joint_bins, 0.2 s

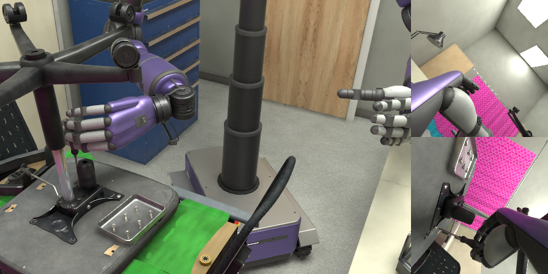R joints -8 19 -14 99 -69 -96 17, 445 -722 912, -44 -88 -18, 88 -47 11, 27, tips 27 55 217, 37 106 219, 8 109 219, -21 105 212, -48 107 191. L joints 33 27 -58 71 -1 41 126, 754 12 1080, -18 -98 10, -96 15 -24, 168, tips 26 18 216, 37 -182 218, 7 -183 219, -22 -184 213, -49 -181 180. Torso joints 688. Camera 1647 -705 1605, -81 26 -52, 29 96 2

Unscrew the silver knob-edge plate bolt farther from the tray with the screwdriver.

127 128 128 129 128 128 128 18 128 128 128 128 128 128 128 128 128 128 128 128 128 128 128 128 128 128 128 128 128 128 255 128 128 128 128 128 128 128 128 128 128 128 128 128 128 128 128
